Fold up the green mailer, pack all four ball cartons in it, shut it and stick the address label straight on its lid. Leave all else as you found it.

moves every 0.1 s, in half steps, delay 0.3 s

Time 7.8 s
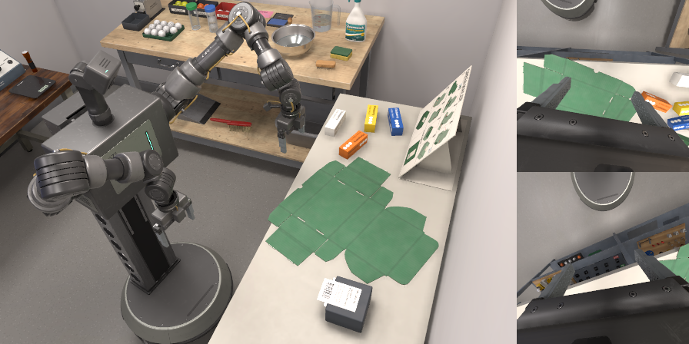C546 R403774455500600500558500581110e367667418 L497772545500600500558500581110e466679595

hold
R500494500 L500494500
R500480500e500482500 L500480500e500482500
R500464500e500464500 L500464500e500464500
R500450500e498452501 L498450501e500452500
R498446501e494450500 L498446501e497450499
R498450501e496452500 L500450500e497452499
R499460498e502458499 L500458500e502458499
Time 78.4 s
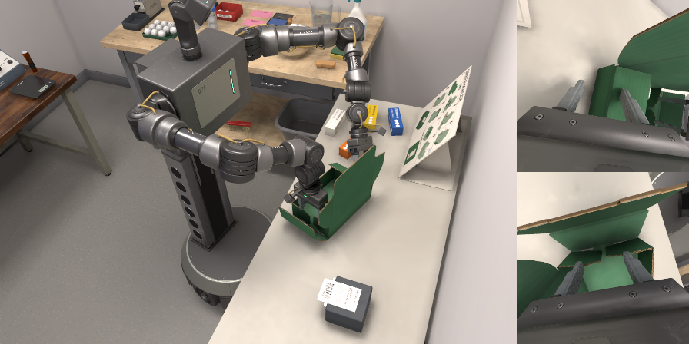C546 R508807488501600499429501571071e459712463 L558805528506575434439450438065e558721630

L494520490527500476494
L504520498530500473494
L507526501530502473500
L508530503530502473494e485482415
L511528506528500473500e481484417
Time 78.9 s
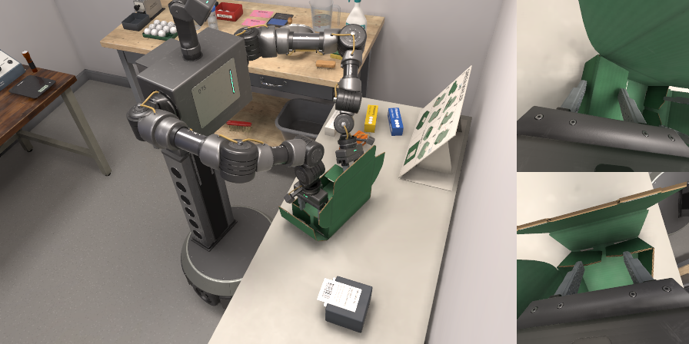C546 R508807488501600499429501571071e459712463 L551807521515581443434466433054e558719614

L514526507525498477494
L515524509519498483500
L515524509511500491494
L513522510505500496500
L511520506505500496494
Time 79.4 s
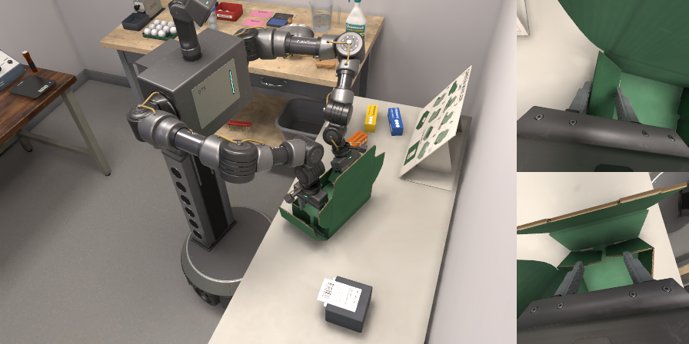C546 R508807488501600499429501571071e459712463 L552812522533586462430496429042e553715594

L509518505507500495500
L510518504505500496494
L509520505
L509518505502500499494
L509516505
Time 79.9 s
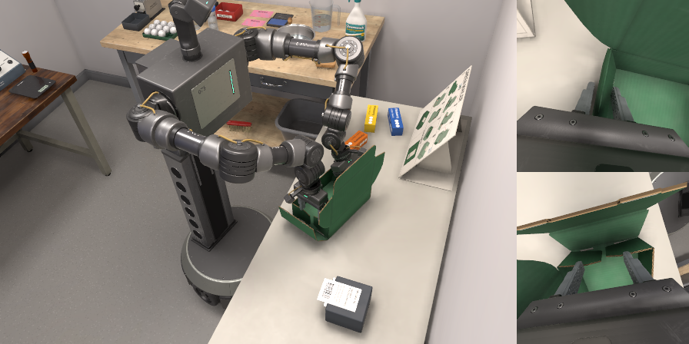C546 R508807488501600499429501570071e459712463 L553816523537586466429503429026e552717591

L508512503503500501494
hold
L508510503502498499494
hold
L507508501504500498495
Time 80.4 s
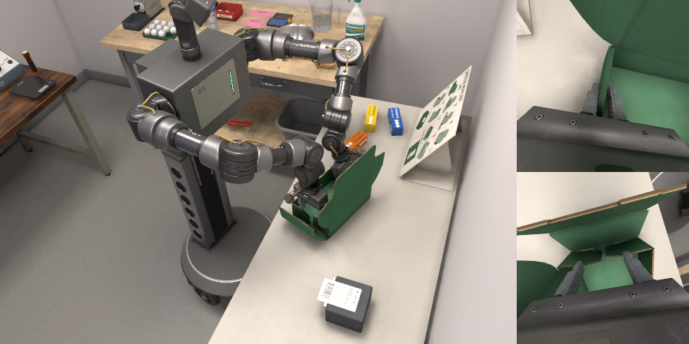C546 R508807488501600499429501570071e459712463 L554818524537586466429502429016e552719591

hold
L505508502503500497500
L504506500503500497496
L504506500
L504506500
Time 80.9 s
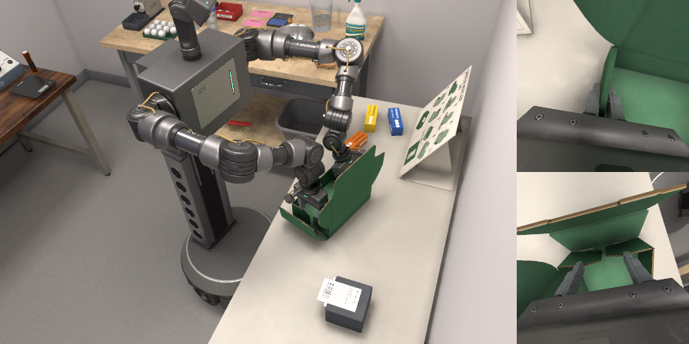C546 R508807488501600499429501570071e459712463 L554818524536587466429502429012e552719591

L504510500
L504518500
L504526500
L504532498
L504538498e498532496
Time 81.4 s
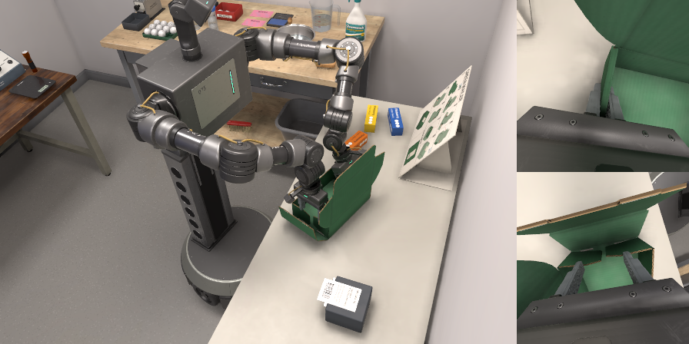C546 R508807488501600499429501570071e459712463 L554818524536587466429502429010e552719591

L503540497e497540499
L504540498e497538499
L503538497e495532493
hold
hold
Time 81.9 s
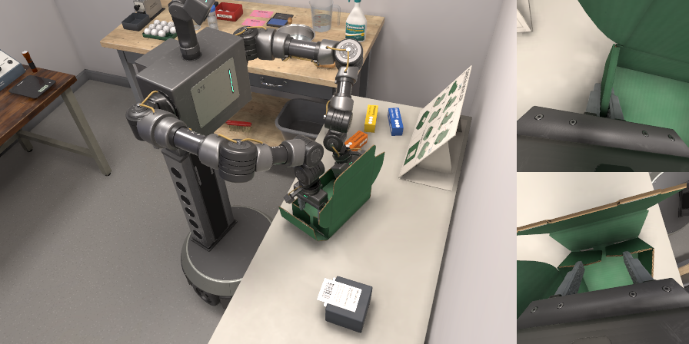C546 R508807488501600499429501571071e459712463 L554819525536587467430502429010e553721592

R499512498 L505526496
R498498496e500486500 L505520496
R498462496501496502500
R500426496497492499500 L506518498
R497426488493482494500
R496448480489472489500
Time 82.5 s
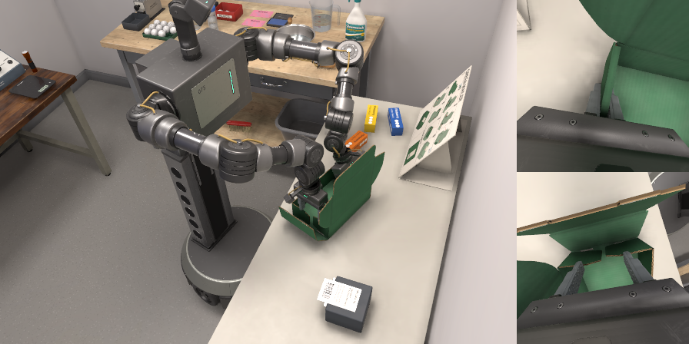C546 R508806488500600500429501571072e459711463 L554820525535588468429502429009e553722592

R495470476488468487500
R496478476488466486493
R497486477486466486500
R497488477486466486500
R496492480487466488500e473480483
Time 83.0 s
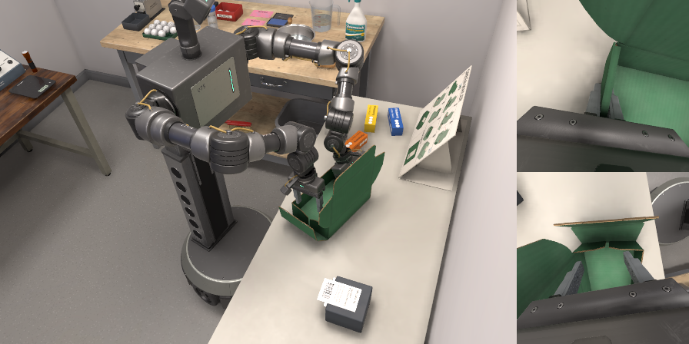C546 R506791485508599493418510557072e454699460 L554820525535588468429502429009e553722592

R497492477488466486500
R495492478486466486500
R495490478486468486500
R493494479487468488500
R495496476488466487500
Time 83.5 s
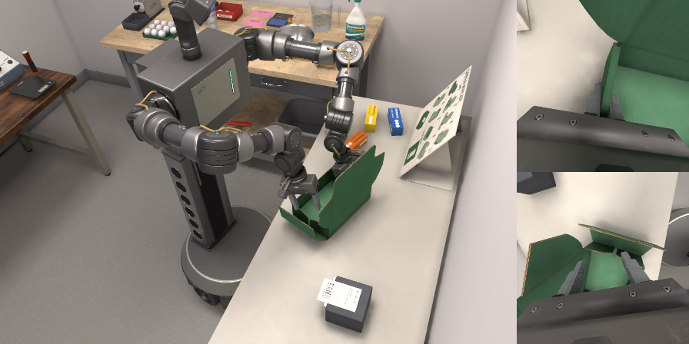C546 R505788480523596486407526527065e447694455 L554820525535588468429502429009e553722593

R494496474488466486500
R492496475488466486500
R488498475486466486500
R484502472486466486500e443510461
R480506467486466486500
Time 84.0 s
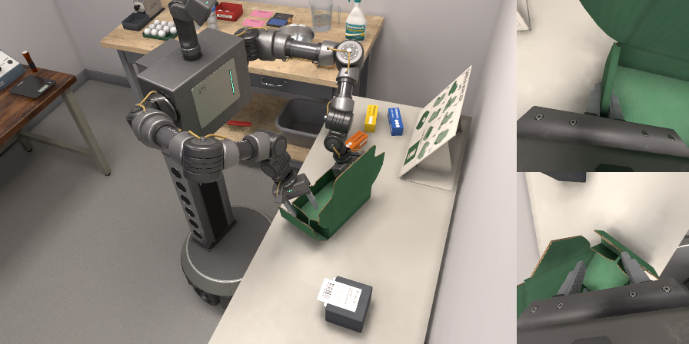C546 R503785474539591484408539496065e438693447 L554820525535588468429502429009e553722593

R477510464488466486500
R469516461488466486500
R465522456488466486500
R464536459488466486500
R467552462488468487500
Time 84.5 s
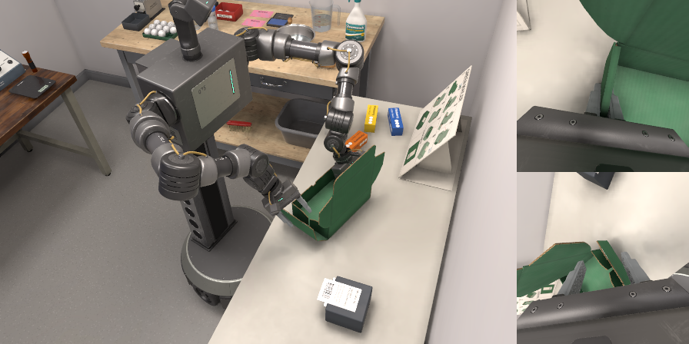C546 R497785468554583487419547464065e423697437 L554820525535588468429502429009e553722593

R480578473492478490500e440576479
R495592489496488495500
R503570501
hold
R504506500
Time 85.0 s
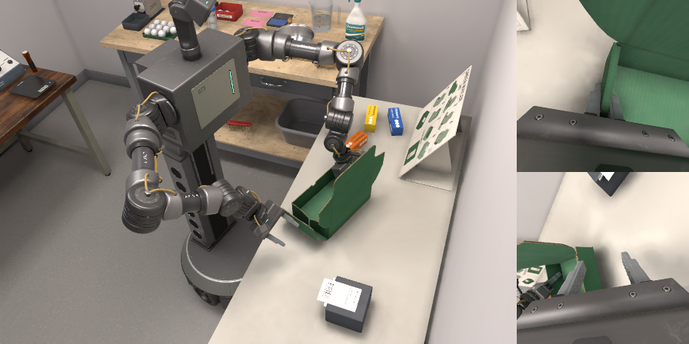C546 R489796458565575495438550440065e399713427 L554820525535588468429502429009e553722593

hold
R504502498
R519502514
R545502540
R567502563
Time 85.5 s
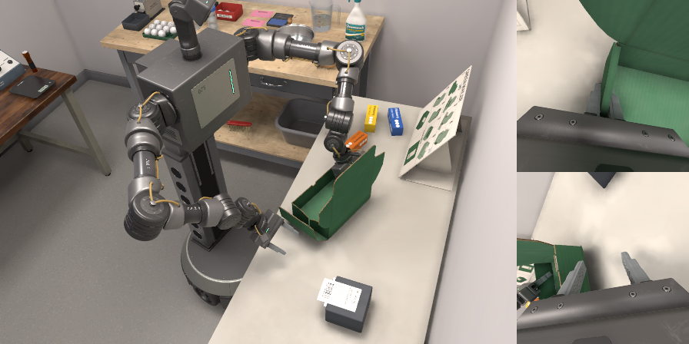C546 R489805458566575496439550438065e399720427 L554820525535588468429502429009e553722593

R579502576e611500534
R576502575e610496541
R572502570e601498547
R564504562e587500544
R560504557
